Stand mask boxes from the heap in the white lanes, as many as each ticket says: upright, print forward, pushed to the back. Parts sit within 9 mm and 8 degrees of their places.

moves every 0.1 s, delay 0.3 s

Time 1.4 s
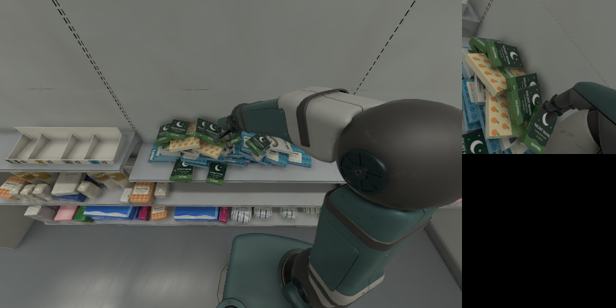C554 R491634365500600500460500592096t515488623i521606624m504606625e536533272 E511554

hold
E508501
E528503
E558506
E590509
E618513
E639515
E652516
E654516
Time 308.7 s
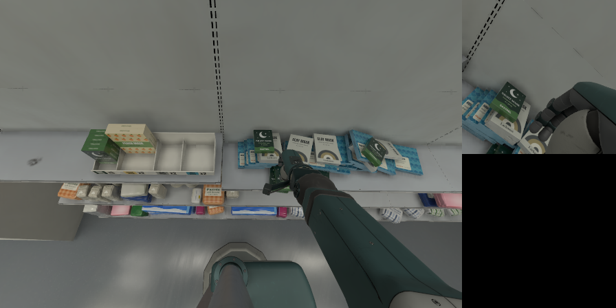C562 R543636305501600509517491598028t515525624i521569626m504569625e530529206 E590562

R552519497504511498500
R545516497503510498500
R537513497502508499500
R522507498502504499500
R509502499
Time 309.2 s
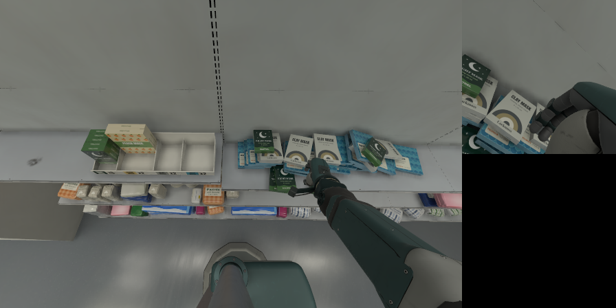C562 R566646304505599515535484592028t515525624i521569626m504569625e536531214 E590562

R502500499500500499500
hold
R501502502499500500500
R502509515496500503500
R503517531492500505500
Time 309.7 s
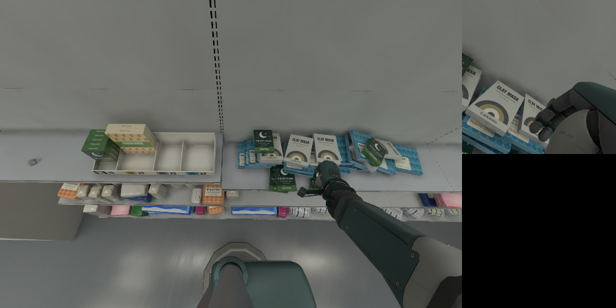C562 R574648304507598516540482590028t515525624i521569626m504569625e540533218 E590562

R504524545489499507500
R504529554487499508500
R504531557486500508500
R504531557486500508500
R504530555486500507500
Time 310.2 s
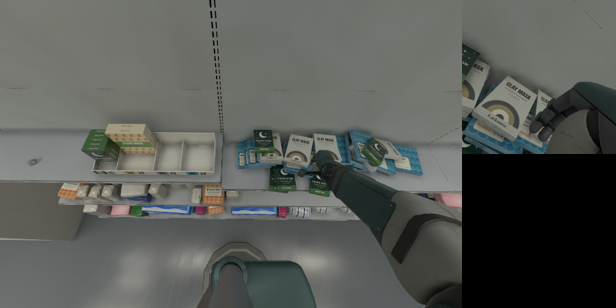C562 R575658321497600500540501592028t515525624i521569626m504569625e546543235 E590562

R504529552487500506500
R503525545490501505500
R502519535492501504500
R501510519496501502500
hold
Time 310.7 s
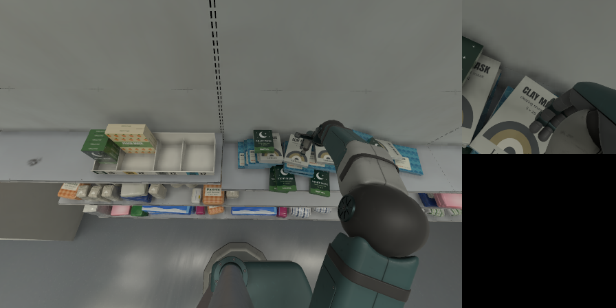C562 R577674348484595474539530587028t515525624i521569626m504569625e552575261 E590562

R500499500501500500500
hold
hold
hold
R500499500
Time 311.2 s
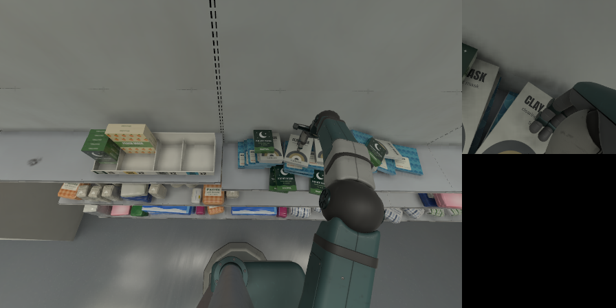C562 R577677354483594470539534586028t515525624i521569626m504569625e553584265 E590562

R500498500
hold
hold
hold
Rt504502501i501504500m500501501
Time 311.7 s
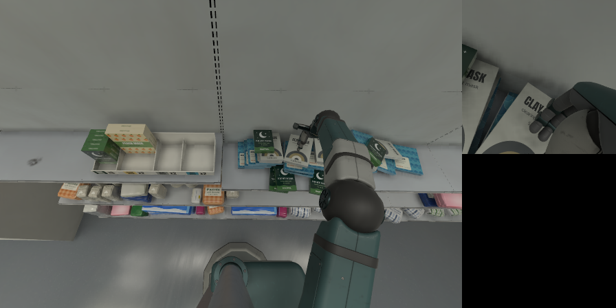C562 R577677354483594471539534586028t515525624i521569626m504569625e553584265 E590562

Rt528515498i502523500m500514504
Rt547534485i503547492m499539503
Rt545551468i504560478m500568487
Rt519558457i504546476m500563476
Rt494546464i502525481m501537479
Rt487526479i501510491
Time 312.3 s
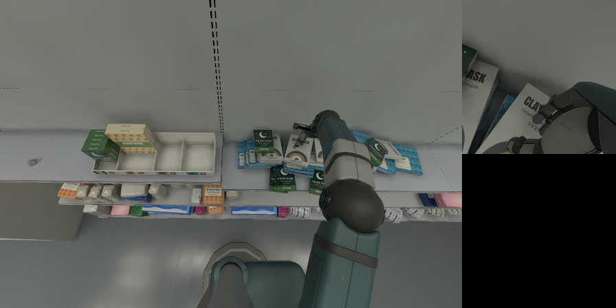C562 R577677354483594470539534586039t555548617i523605622m504598630e553584265 E590562

Rt490511492i501505494m500508493
Rt494504498
R500504500i500500499
R502513500i500499500m500502497
R503518501500501500500i500499500
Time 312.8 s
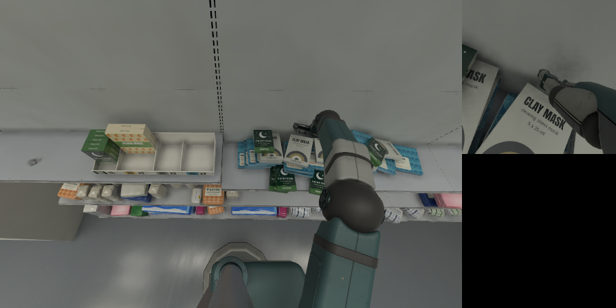C562 R577677354483594471539534586030t559602574i527643598m504650606e553584265 E590562

R503517501i500504495
R500512497i500505494m500501498
R496506489
R494501483m500501498
R493501481i500503495
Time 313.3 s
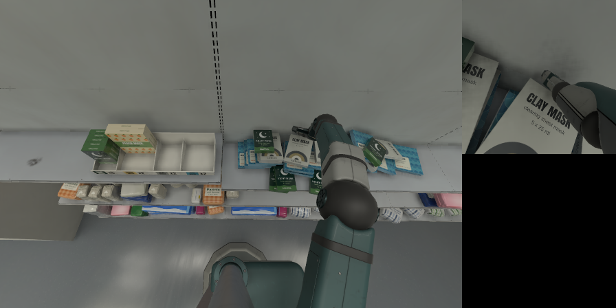C562 R578683354482594471539534585027t555604574i526639603m504652604e553589266 E590562

R493501481i500503496
R492501481i500499500m500502497
R492501482
R493501482i501503496m500502496
R495495487i501505494m500504494
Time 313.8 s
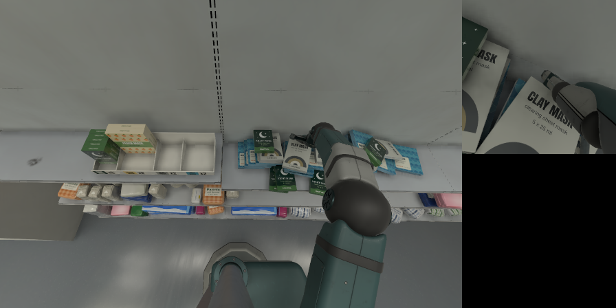C562 R575685345482594471539533586028t555604574i526641600m505652604e552578262 E590562

R496485496499499500500i501505493m500502496
R496476502i500504495m500500499
R496469504i500499500
R497475503500499500500i500499500m500500499
R499487501i500499500m500500499
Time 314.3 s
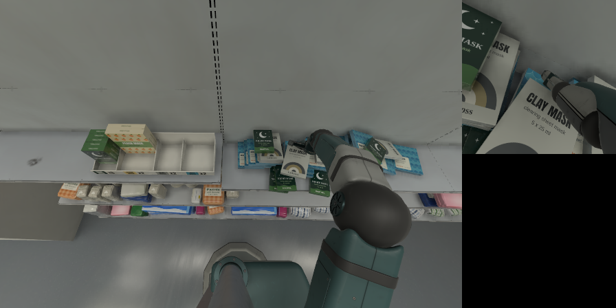C562 R572681339483594471539534586028t555604574i527641600m505652605e550570259 E590562

R500497500i500505494m500504494
hold
hold
hold
Ri500499500
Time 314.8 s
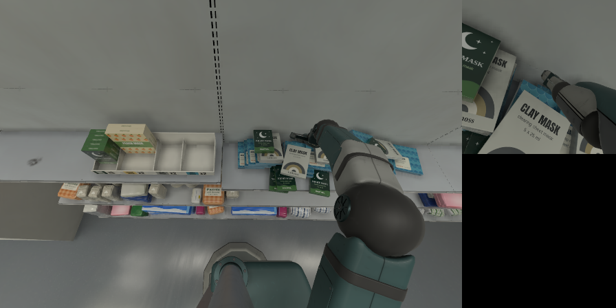C562 R571673340483594471538534586025t555604574i526640602m505649608e549567258 E590562

R500501500
Ri501503496
hold
hold
Ri500503497
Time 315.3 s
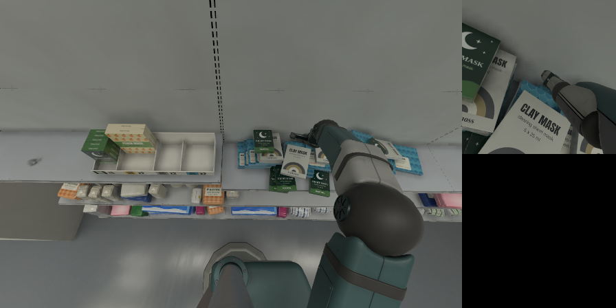C562 R571673340483594471538534586026t555604574i526639603m505650606e549567258 E590562

Rt511492504i499498502m500502497
Rt523467520i497486512m500494505
Rt514438538i496476519m499474516
Rt479416544i496470519m499463516
Rt441415530m500470510
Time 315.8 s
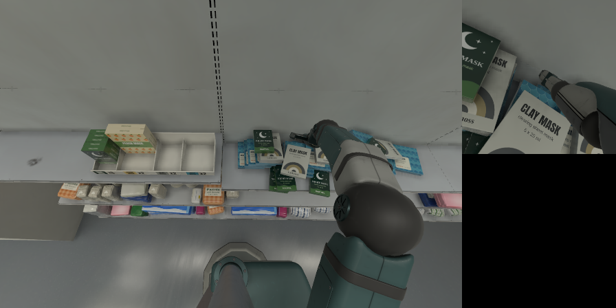C562 R571673340483594471538534586034t567593581i525636605m505647609e549567258 E590562

Rt450445511
Rt468472498m500493500
Rt487490498
R500499498500502501500t493505501i500491502m500491500
R500497492501510502500t497514501i500483502m500487500
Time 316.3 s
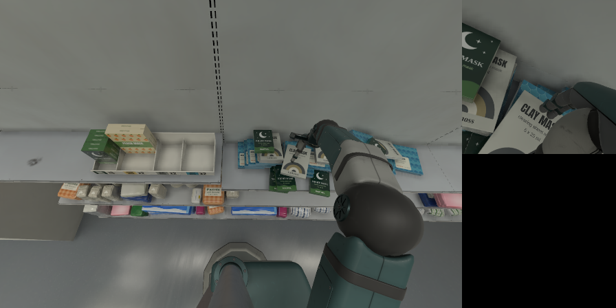C562 R571673340483594471538534586096t524494625i521607624m504610626e549567258 E590562

R500495485503519505500t499513500i500485501m500488500
R500493477505526507500t500509500i500490500m500489500
R501491473507532508500t500510500i500490500m500488500
R501492473507534509500t500512500i500490500m500488500
R500494474507535510500t500510500i500490500m500488500
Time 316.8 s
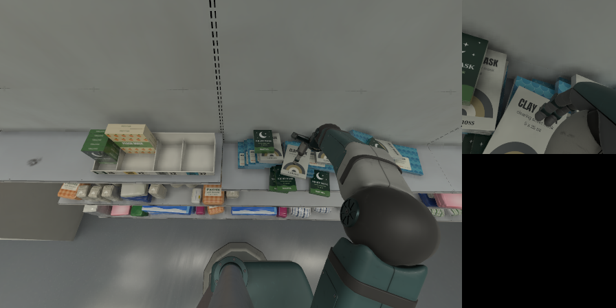C562 R570671336473594478553534578074t515503625i521590626m504594625e549564255 E590562

R499498478507535511500t500509500i500490500m500488500
R499501481507534511500t500508500i500495500m500495500
R499505484508534512500t500503500i500496500m500495500
R499507486509534512500t500499500m500499500
R499507487509534513500t500505499i500494499m500496499
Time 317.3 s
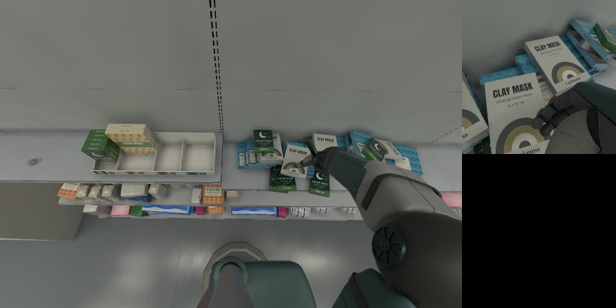C562 R569668324453586520586540532040t515519625i521574626m504575625e548550243 E590562

R498507487509533514500t500502500i500499500m500499500
R497507487509533514500i500501500
R497508488509533515500
R497510489509532515500
R497513490510532516500
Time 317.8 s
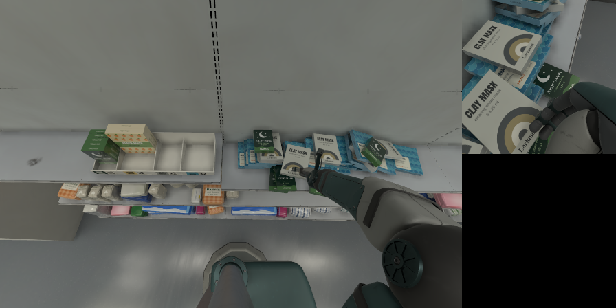C562 R568672318460567563579559486035t515522625i521571626m504572625e547548241 E590562

R496518493510532517500
R495524495510531517500
R495526498510529517500
R496527500509527517500
R498527504507521514500
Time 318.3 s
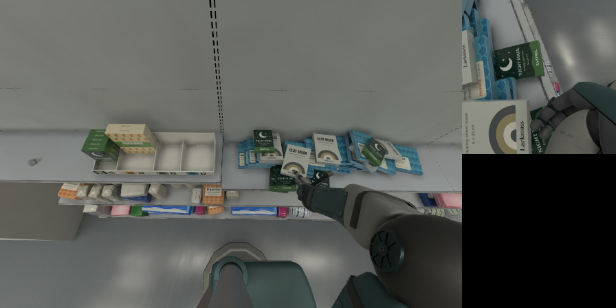C562 R567679315490545589541583462036t515522625i521572626m504572625e546552246 E590562

R500524507504514509500
R501514505502508505500
hold
R499500499
hold
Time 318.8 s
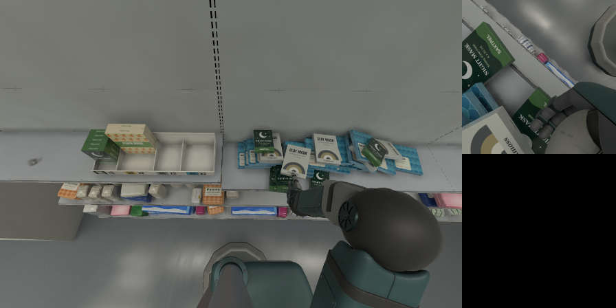C562 R567691317513535593509593464036t515522625i521572626m504572625e547562255 E590562

R500500502
R504501510
R507501518501499499500
R508500521
R507499519500500500500
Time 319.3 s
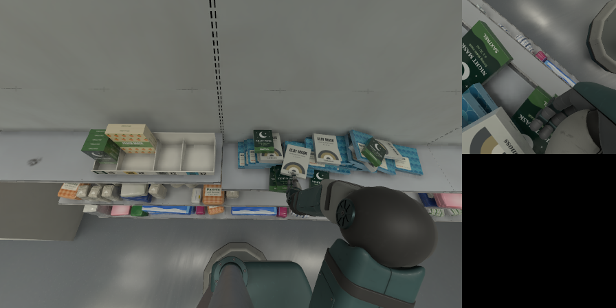C562 R568692318513535593508593464036t515522625i521572626m504572625e547562255 E590562

R504499511
hold
hold
hold
Rt500506500i500494500m500495500
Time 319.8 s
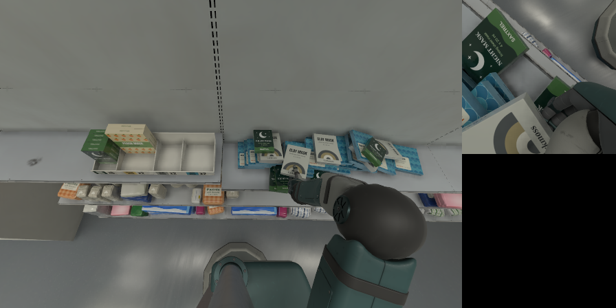C562 R571692327513535593509593464036t515522625i521572626m504572625e548565257 E590562

hold
Rt500506500i500494500m500495500
Rt500506500i500499500m500494500
Rt500505500m500494500
Rt500505500m500500499
Rt500505498i500495499m500497498
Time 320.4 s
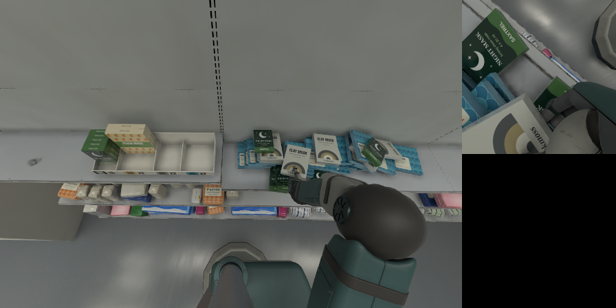C562 R571692326513534593509593464024t515528625i521566626m504567626e548565257 E590562

Rt501514495i499489497m500493497
Rt502522491i499483494m500489496
Rt503525490i499483494m500489496
R500497499
R498485496
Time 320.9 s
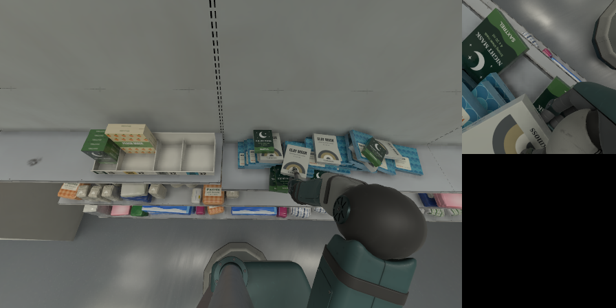C562 R571692326513534593509593464018t515532624i521564625m504565625e548565257 E590562

R496470492t503523491i500485495
R496456487
R498448484499498498500
R499448485496490493500
R500453489492481489500
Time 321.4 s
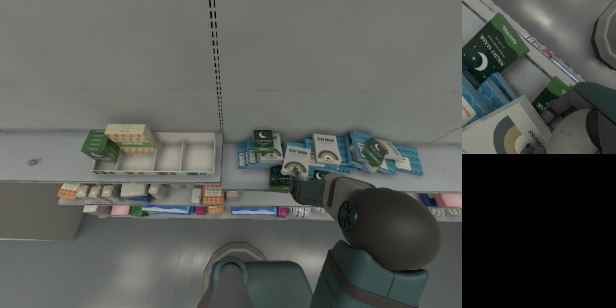C562 R570685325513534593509593464015t516533624i521563625m504563625e546560253 E590562

R501462494489474486500
R501472498487470485500t501524491m501493498
R501478500487469486500
R501481501488469487500
R501484501488468488500
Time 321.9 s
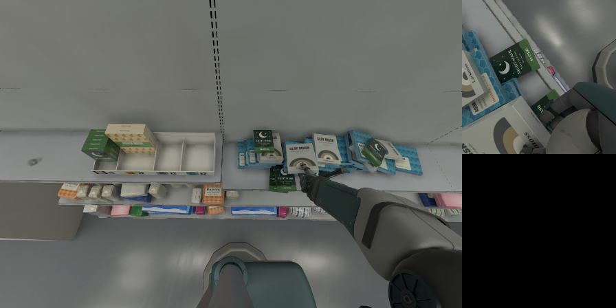C562 R569661318496544590532586459015t516533624i522563625m504563624e542542234 E590562

R500487501489467489500
R500489502489467490500
R499490502489466491500
R499490502490466492500
R498491503490466493500
